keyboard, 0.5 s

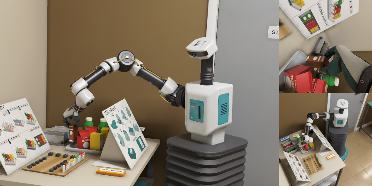R -334 489 2011, 14 86 49, -96 0 28, 23, tips 15 28 124, 23 66 125, 6 66 125, -10 41 57, -21 41 52. Base. Camera 1470, 1 14 99, 100 -5 0

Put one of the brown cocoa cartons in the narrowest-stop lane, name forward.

> a11 r29 w8 k5 e20 j1 x15 ring 0 1 -1 little 0 1 -1
